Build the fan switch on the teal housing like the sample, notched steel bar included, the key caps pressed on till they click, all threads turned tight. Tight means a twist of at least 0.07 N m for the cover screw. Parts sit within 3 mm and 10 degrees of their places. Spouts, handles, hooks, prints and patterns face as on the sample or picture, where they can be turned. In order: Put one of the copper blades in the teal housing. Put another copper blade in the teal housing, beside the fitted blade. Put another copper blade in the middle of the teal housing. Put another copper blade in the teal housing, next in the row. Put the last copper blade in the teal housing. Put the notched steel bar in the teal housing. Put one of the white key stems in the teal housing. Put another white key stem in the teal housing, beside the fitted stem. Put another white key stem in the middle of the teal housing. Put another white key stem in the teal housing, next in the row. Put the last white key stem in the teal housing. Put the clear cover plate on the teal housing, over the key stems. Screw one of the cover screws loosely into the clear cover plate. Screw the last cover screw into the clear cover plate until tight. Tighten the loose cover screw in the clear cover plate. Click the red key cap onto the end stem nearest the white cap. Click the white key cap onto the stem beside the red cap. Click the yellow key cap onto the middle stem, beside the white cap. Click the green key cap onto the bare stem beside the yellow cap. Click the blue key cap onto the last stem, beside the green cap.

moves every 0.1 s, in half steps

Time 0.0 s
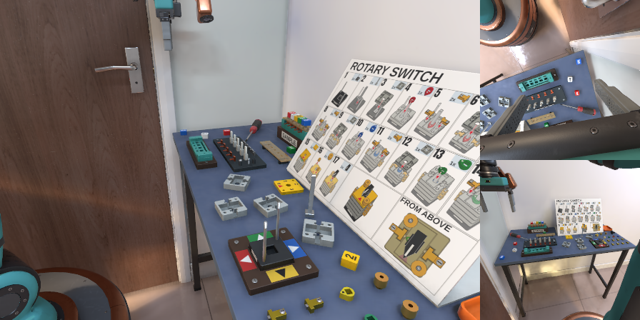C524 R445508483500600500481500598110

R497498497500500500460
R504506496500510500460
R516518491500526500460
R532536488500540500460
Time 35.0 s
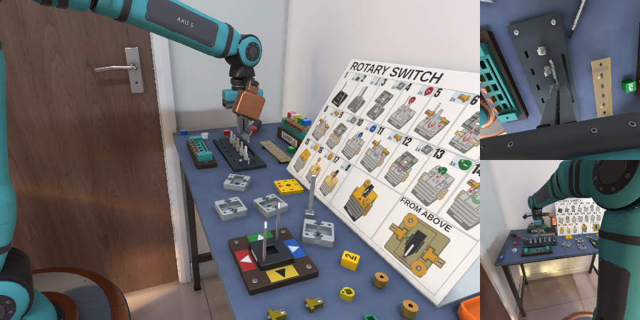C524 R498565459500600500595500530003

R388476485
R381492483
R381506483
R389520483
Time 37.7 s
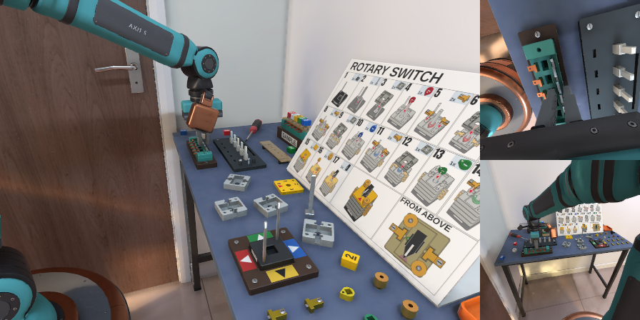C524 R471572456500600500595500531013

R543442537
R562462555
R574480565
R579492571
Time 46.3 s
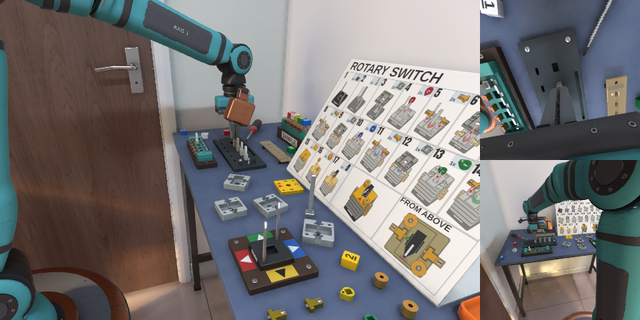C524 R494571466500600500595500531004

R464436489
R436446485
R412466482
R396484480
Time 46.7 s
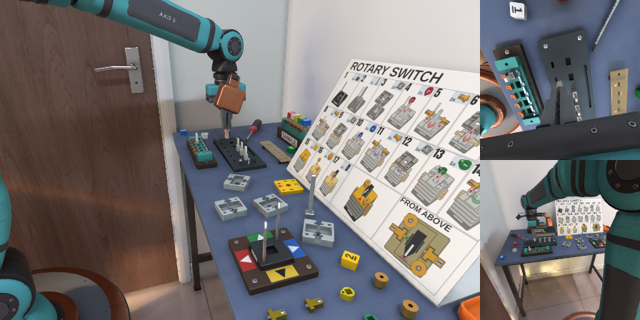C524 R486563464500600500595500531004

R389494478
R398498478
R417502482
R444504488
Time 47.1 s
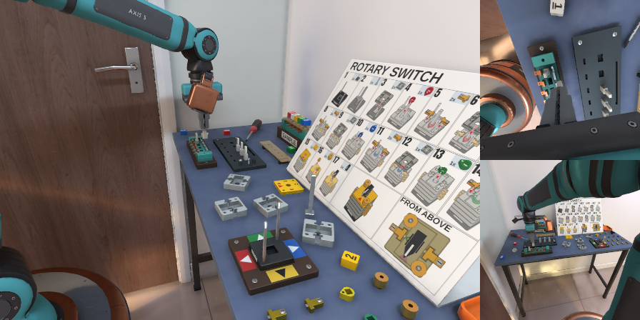C524 R470562461501600500595499531004

R469504493
hold
R495498497500502500500
hold
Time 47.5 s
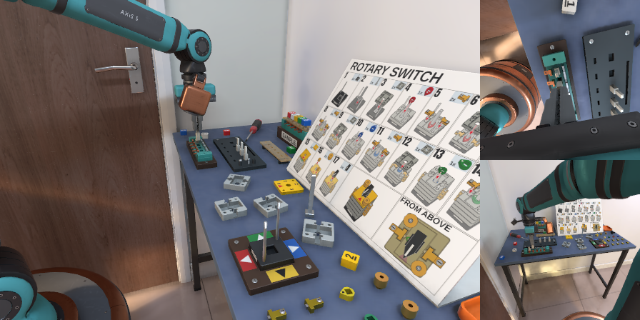C524 R466563460500600500595500531004

hold
hold
R500514497
R500530497
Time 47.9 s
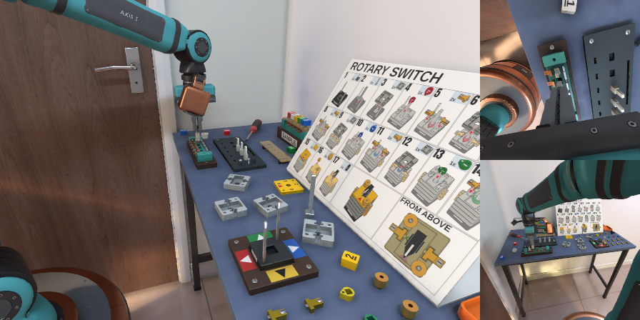C524 R466564460500600500595500530004

R500546497
R499546499
R499534499
hold
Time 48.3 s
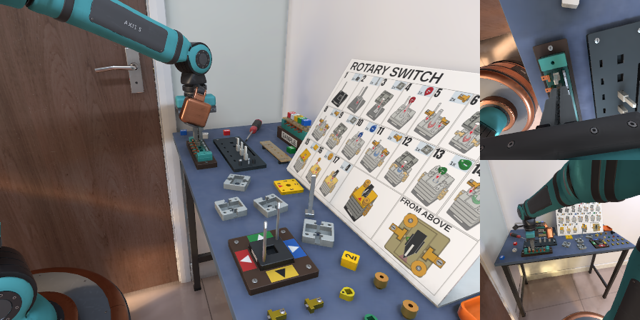C524 R466571460500600500595500530004

hold
hold
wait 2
R499502499500500500511
hold
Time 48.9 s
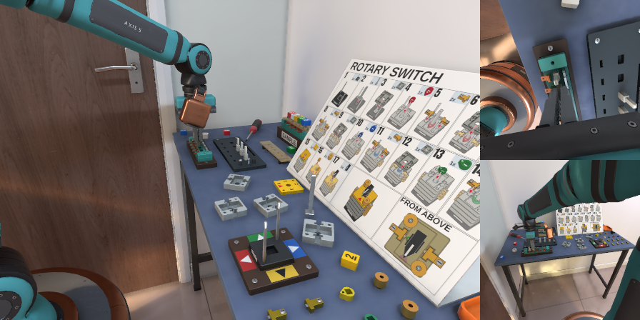C524 R466572460500600500595500530014

hold
hold
R497484497
R499460499
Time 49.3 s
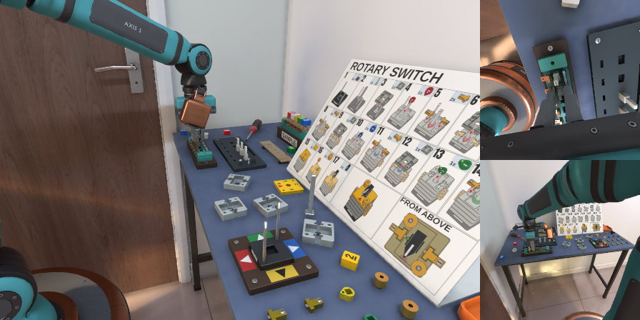C524 R466571460500600500595500530015

R510446496
R542454493
R573474489
R597490489
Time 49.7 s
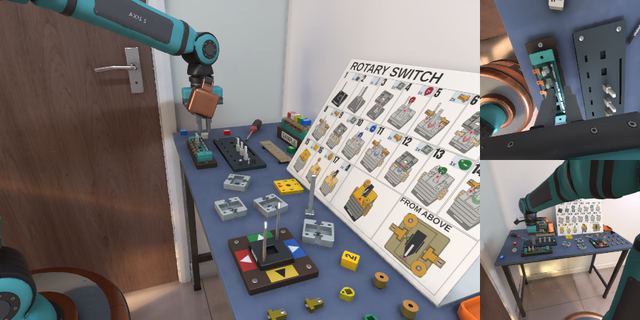C524 R473565459500600500595500530015

R607498488
R608498487
R603500486
R584502489
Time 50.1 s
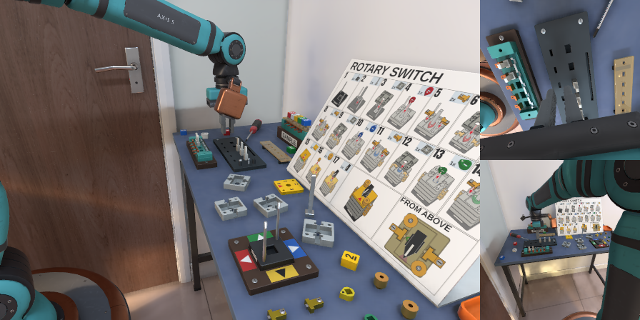C524 R491565457500600500595500531015

R560504492
R534502494
hold
hold
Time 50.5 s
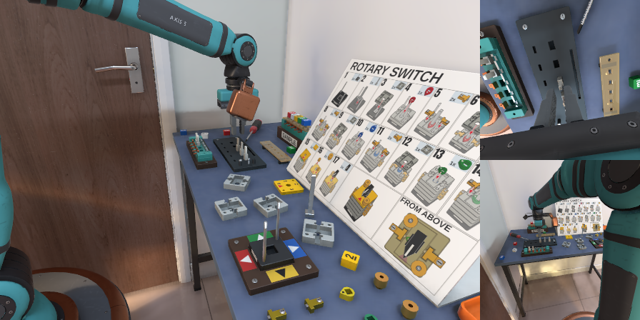C524 R497566457500600500595500531015

hold
R499508499
R500520500500498500500
R500532500
R499536499
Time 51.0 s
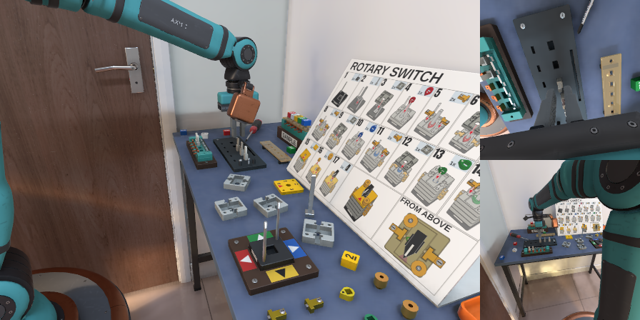C524 R497569457500600500595500531015

R499528499
R497516497
R499506499
hold
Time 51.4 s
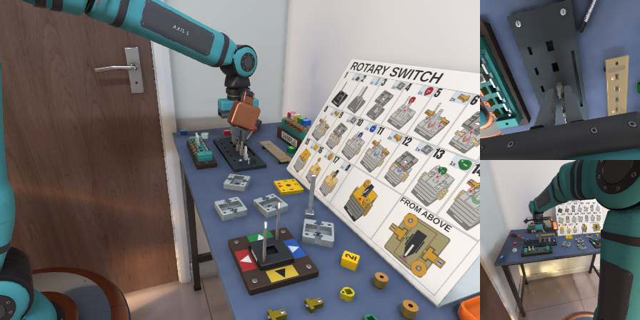C524 R497573457500600500595500531015

hold
R499498499500500500485
hold
hold
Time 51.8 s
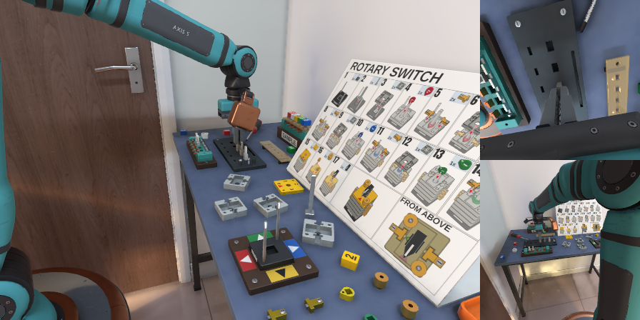C524 R497573457500600500595500531004

hold
R499484499
R499462499
R486444496
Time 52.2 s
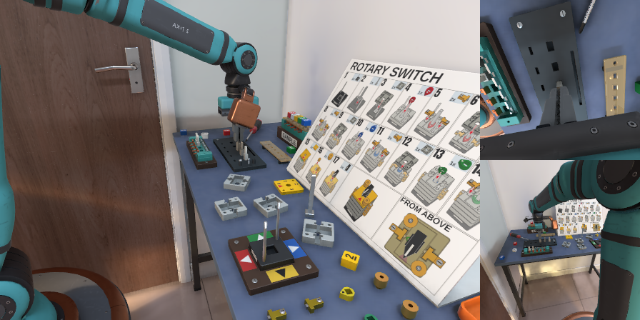C524 R497570457500600500595500531004

R462436493
R434448492
R408466490
R393484488
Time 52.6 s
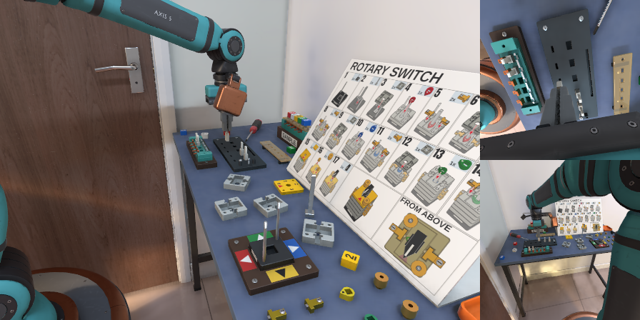C524 R486563456500600500595500531004

R386492489
R394498489
R414504491500502500500
R442506492
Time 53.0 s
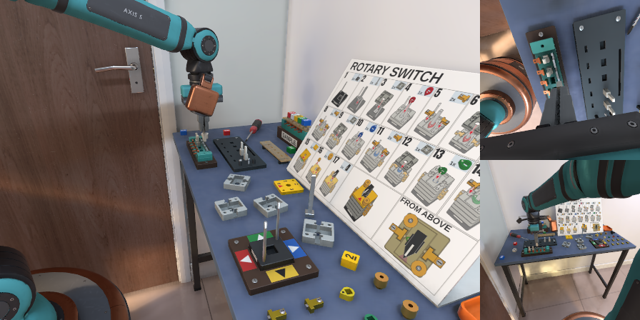C524 R470563455501600500595500531004

hold
R486500496
hold
hold
hold
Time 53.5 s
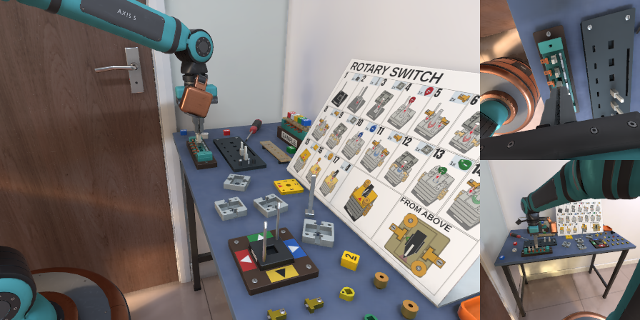C524 R468563454500600499595500530004

R499514499
R499530499
R500546497
R500548497
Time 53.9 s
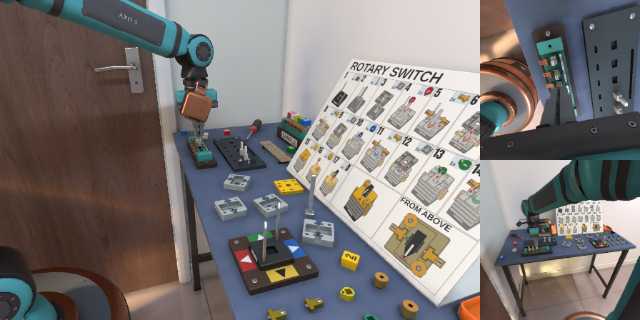C524 R468567454500600499595500530004

R497534497
R499516499
hold
hold
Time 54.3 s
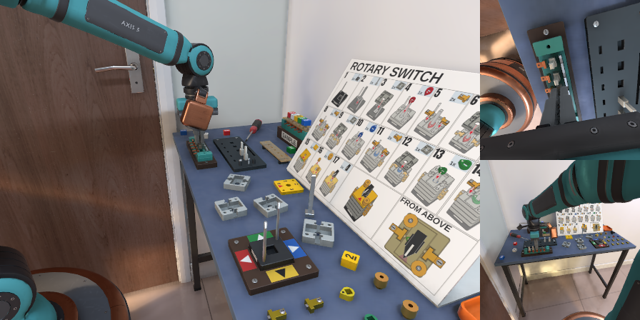C524 R468571454500600500595500530004

R499500499501500501511
hold
hold
R497498497
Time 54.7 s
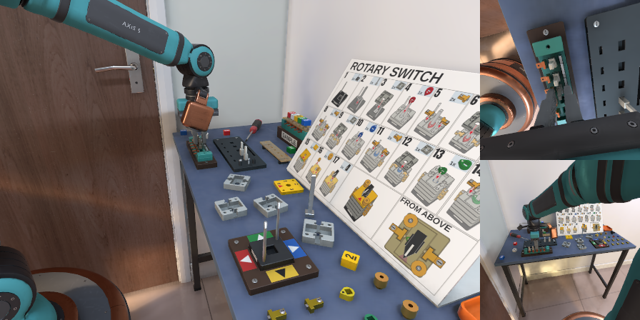C524 R468572454500600500595500530015

R497492497
R497470497
R504448496
R533450492
